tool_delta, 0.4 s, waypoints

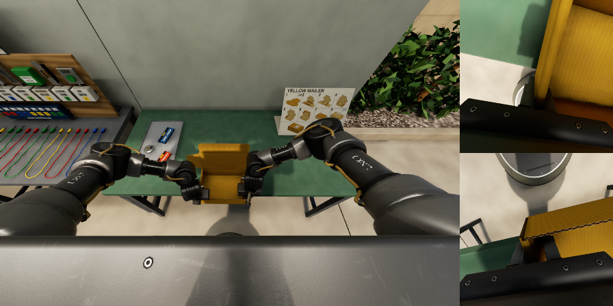R 90 777 255, -2 100 0, -100 -2 2, 24. L -149 788 255, 0 98 18, 100 0 -1, 9. Base. Head 0 56. Camera 811, 0 83 56, 100 0 0

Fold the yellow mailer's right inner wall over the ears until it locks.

R499493502503500500488 L500501500500500500495
